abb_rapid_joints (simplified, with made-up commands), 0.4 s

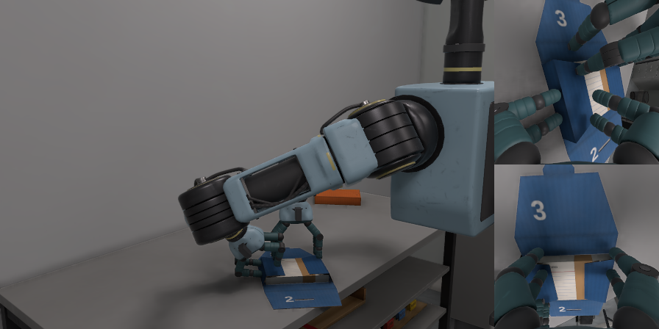R joints 76 24 -97 89 -96 75 19, 447 -41 34, -9 8 -99, -69 -73 0, 92, tips 19 -54 131, 19 54 131, -19 54 131, -19 -54 131. L joints 60 38 -83 83 -71 62 -110, 450 52 24, -22 -61 -76, -71 -44 55, 36, tips 19 26 110, 19 -26 111, -19 -27 111, -19 26 111. Torso joints 703. Base. Camera -268 865 496, 68 -70 -20, -72 -70 -1
T_ROB_R: MoveAbsJ [76.4,23.8,-97.0,89.1,-96.1,75.4,19.1], v10, fine, tool0;
T_ROB_R: g_MoveTo 92.2;
T_ROB_R: Set_thumb [18.5,-54.4,131.2];
T_ROB_R: Set_index [18.6,54.1,131.2];
T_ROB_R: Set_middle [-18.6,54.3,130.9];
T_ROB_R: Set_ring [-18.6,-54.0,130.8];
T_ROB_L: MoveAbsJ [60.1,37.6,-82.9,83.0,-71.5,61.7,-109.7], v10, fine, tool0;
T_ROB_L: g_MoveTo 36.4;
T_ROB_L: Set_thumb [18.6,26.2,110.5];
T_ROB_L: Set_index [18.6,-26.5,110.8];
T_ROB_L: Set_middle [-18.6,-26.7,111.0];
T_ROB_L: Set_ring [-18.6,25.9,110.5];
Set_torso [702.6];
Set_base [0.0,0.0,0.0];

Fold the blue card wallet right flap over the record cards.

T_ROB_R: MoveAbsJ [76.1,23.8,-97.2,88.9,-96.6,74.9,19.2], v10, fine, tool0;
T_ROB_R: g_MoveTo 110.1;
T_ROB_R: Set_thumb [18.5,-63.3,131.2];
T_ROB_R: Set_index [18.6,63.1,131.2];
T_ROB_R: Set_middle [-18.6,69.9,129.7];
T_ROB_R: Set_ring [-18.6,-68.0,130.5];
T_ROB_L: MoveAbsJ [60.0,37.5,-82.7,82.3,-71.2,62.0,-110.3], v10, fine, tool0;
T_ROB_L: g_MoveTo 36.6;
T_ROB_L: Set_thumb [18.6,26.1,110.3];
T_ROB_L: Set_index [18.6,-25.8,110.1];
T_ROB_L: Set_middle [-18.6,-25.8,111.1];
T_ROB_L: Set_ring [-18.6,26.2,110.6];
Set_base [-0.1,0.0,0.0];
